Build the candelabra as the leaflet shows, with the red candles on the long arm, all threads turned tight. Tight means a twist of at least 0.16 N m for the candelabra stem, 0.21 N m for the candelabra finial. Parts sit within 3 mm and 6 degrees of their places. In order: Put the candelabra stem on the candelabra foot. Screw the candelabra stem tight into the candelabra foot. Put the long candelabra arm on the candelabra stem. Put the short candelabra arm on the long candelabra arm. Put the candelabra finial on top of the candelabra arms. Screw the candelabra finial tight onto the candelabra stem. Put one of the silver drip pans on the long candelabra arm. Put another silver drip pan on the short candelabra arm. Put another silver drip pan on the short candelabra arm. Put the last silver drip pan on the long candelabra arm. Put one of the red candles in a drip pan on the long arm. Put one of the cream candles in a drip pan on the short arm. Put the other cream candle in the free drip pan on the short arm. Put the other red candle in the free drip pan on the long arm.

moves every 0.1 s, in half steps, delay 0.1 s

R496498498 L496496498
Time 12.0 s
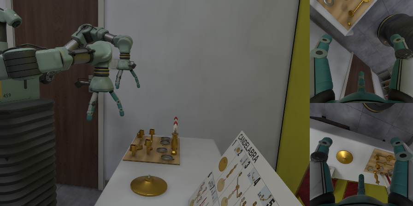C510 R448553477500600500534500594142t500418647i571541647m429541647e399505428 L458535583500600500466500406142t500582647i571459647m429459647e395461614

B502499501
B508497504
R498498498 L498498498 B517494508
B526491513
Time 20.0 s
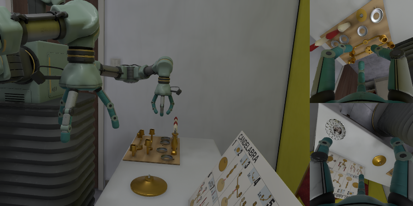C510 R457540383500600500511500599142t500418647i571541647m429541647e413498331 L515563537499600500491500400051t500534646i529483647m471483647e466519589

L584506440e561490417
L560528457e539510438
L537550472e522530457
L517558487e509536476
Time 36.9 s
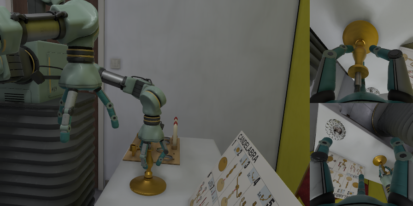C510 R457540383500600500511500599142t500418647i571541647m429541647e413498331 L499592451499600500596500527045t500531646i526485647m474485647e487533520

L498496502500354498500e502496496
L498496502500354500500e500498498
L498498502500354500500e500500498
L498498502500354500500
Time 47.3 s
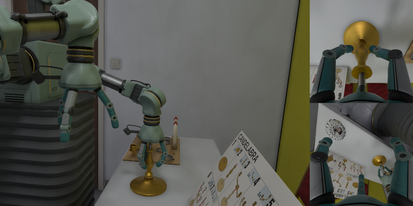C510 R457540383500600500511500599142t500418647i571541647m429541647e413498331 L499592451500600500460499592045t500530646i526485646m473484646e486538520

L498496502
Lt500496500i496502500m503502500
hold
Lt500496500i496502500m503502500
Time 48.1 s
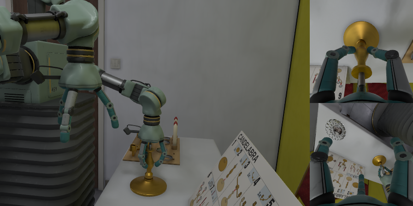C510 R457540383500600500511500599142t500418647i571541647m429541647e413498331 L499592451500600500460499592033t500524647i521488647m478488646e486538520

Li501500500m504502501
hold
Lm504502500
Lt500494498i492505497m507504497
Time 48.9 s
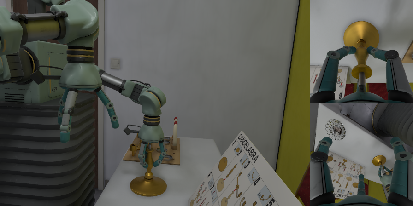C510 R457540383500600500511500599142t500418647i571541647m429541647e413498331 L499592451500600500466500594028t500524646i519488646m482490646e486538520

L498496502500604500500
L498496502500626500500
L498496502500640500500
L498496504498644500500
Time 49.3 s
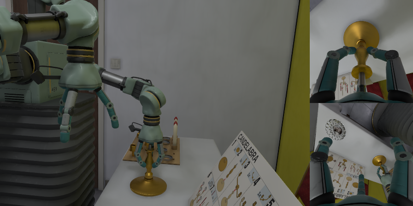C510 R457540383500600500511500599142t500418647i571541647m429541647e413498331 L499592450500600500528500596028t500523646i519488646m482490646e488532520

L498496504498646500500
L500496504498646500500t500485494i481512490m519511489
L500496504500648500500t500484493i479514488m522512487
L500496504500648500500t500482491i477516485m524514484
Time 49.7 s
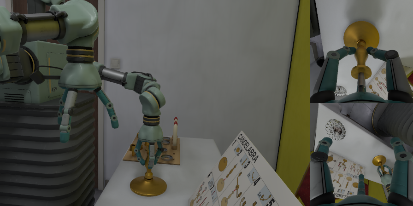C510 R457540383500600500511500599142t500418647i571541647m429541647e413498331 L499592451500600500585500553028t500523646i519488646m482490646e489526520

L500496504500648500500t500481491i476517484m526515483
L502496504498646500500
L502496504498646500500
L502496504498646500500
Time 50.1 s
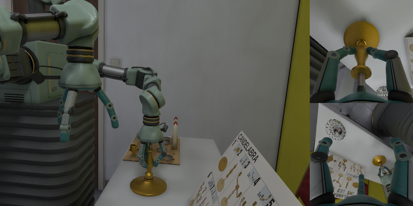C510 R457540383500600500511500599142t500418647i571541647m429541647e414498331 L498592451500600500593500463027t500522646i518488646m482490646e490518519

L502496502500646500500
L502496502500646500500
L502496502498648500500
L502496502498648500500e500478494
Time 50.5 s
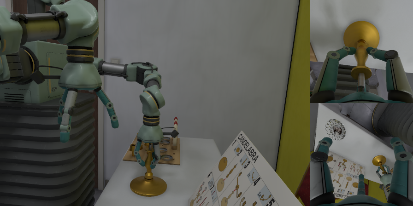C510 R457540383500600500511500599142t500418647i571541647m429541647e414498331 L498593451499600501546501411027t500522646i518488646m482490646e491514518

L502496502498648500500
L502496500498646498500
L502496500498646498500
L502496500498648498500
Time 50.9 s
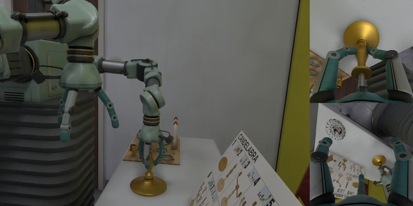C510 R457540383500600500511500599142t500418647i571541647m429541647e413498331 L498593451500600500456500410027t500523646i518488646m482490646e491509517

L502496500500648500500i477517485m526513484
L502496500500648500500
L500496500500648500500
L500496500498648500500
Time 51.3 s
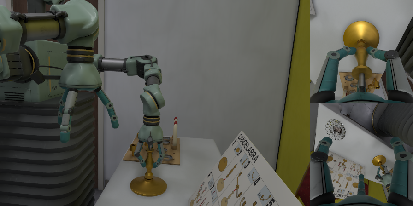C510 R457540383500600500511500599142t500418647i571541647m429541647e413498331 L499593451500600500404500473027t500523646i518488646m482490646e491504515

L500496500498648500500
L500496500498640500500
L498496500500624500500
L498496500500596498500
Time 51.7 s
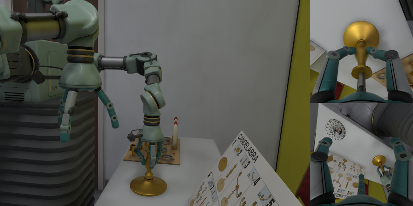C510 R457540383500600500511500599142t500418647i571541647m429541647e413498331 L499593451499600500413500549027t500523646i519488646m483490646e490501513

L498496500500558498500t499482491i478516486m524512485
L498496500500528500500t499487494i484512491m519509490
L498496502t499487494
Lt499486494
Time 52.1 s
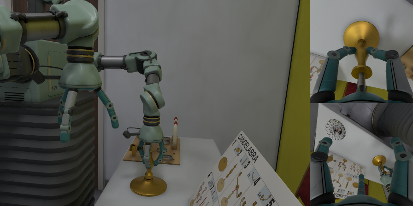C510 R457540383500600500511500599142t500418647i571541647m429541647e413498331 L499593451500600500429500570028t500523646i519489646m483490646e490500512

Lt499486494m518509490
Lt499487494i485511492m517508491
Lt500494498i493505497m508504497
L498496502498498500500t500501500i501500500m499500500
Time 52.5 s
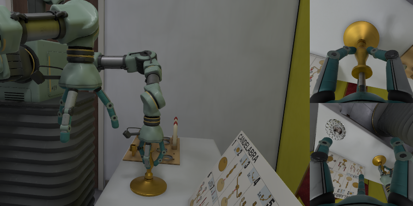C510 R457540383500600500511500599142t500418647i571541647m429541647e413498331 L499593451500600500429499570028t500524646i519489646m482490646e490500512

L498496502498494500500t500502500i501499500m499499500
L498496502500490500500t500503500i502499500m498498500
L498498502500474498500t500503500i503498500m497498500
L498498502500450498500t500505500i505497500m493496500
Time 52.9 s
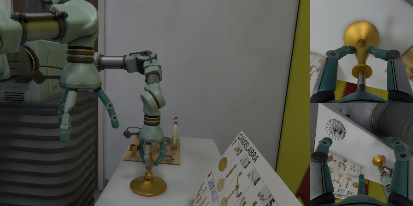C510 R457540383500600500511500599142t500418647i571541647m429541647e413498331 L499592451499600500426500567034t500527646i521488646m480488646e490500513

L496498502500418500500t500503500
L496498502500388500500
L498498502500368500500
L498496502500358500500
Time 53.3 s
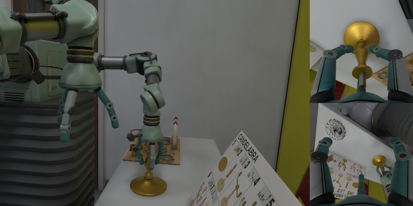C510 R457540383500600500511500599142t500418647i571541647m429541647e413498331 L499592451500600500402500517044t500530646i526485646m474485647e490502514

L498498502500354500500
L498498502500352500500
L498498502500352498500
L498496504500352498500
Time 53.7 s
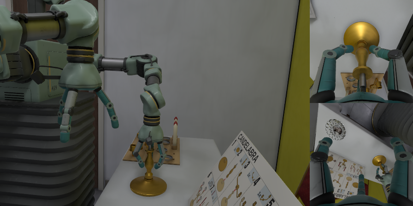C510 R457540383500600500511500599142t500418647i571541647m429541647e413498331 L499593451500600500421500439045t500530646i526485646m474485647e491505515

L498496502500354500500
L498498502500354500500e500534506
L498498502500354500500
L498498502502354500500
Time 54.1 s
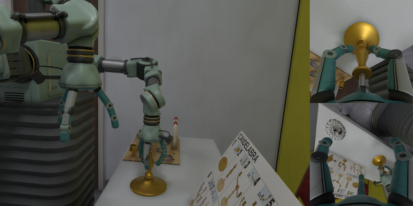C510 R457540383500600500511500599142t500418647i571541647m429541647e413498331 L499592451500600500481500402045t500530646i526485646m474485647e491508516

L498498502500352500500
L498498502500352500500
L498498502500352500500
L496498502502354500500
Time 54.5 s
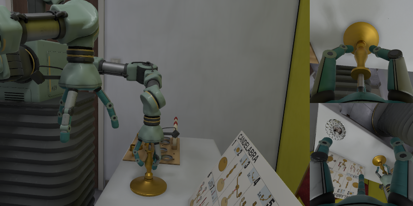C510 R457540383500600500511500599142t500418647i571541647m429541647e413498331 L499593451500600500568500426045t500530646i526485646m474485647e491514518

L498496502502354498500
L498498502502354498500
L498498502500354498500
L498498502500354500500
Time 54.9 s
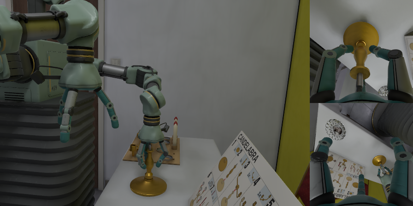C510 R457540383500600500511500599142t500418647i571541647m429541647e413498331 L499592451500600500600500500045t500530646i526485646m474485647e490519519

L498498502500352500500e492544502
L498498502500352500500
L498498502500352500500
L498498502500354500500
